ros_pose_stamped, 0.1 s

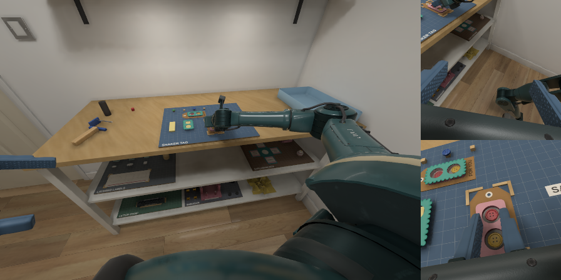R 621 -354 37, 77 -27 -58, -33 -94 0, 24. L 353 136 214, -1 -89 -45, -100 1 0, 110. Camera 104 -42 418, 67 -38 -63, -49 -87 0
right_pose: {position: {x: 0.6212, y: -0.3541, z: 0.0372}, orientation: {x: 0.875, y: -0.149, z: 0.454, w: 0.080}}
right_gripper: {position: 0.0241}
left_pose: {position: {x: 0.3528, y: 0.1363, z: 0.2142}, orientation: {x: 0.598, y: -0.606, z: 0.368, w: 0.374}}
left_gripper: {position: 0.1100}

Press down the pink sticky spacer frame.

right_pose: {position: {x: 0.6212, y: -0.3540, z: 0.0351}, orientation: {x: 0.875, y: -0.149, z: 0.453, w: 0.080}}
left_pose: {position: {x: 0.3527, y: 0.1362, z: 0.2139}, orientation: {x: 0.598, y: -0.606, z: 0.368, w: 0.374}}
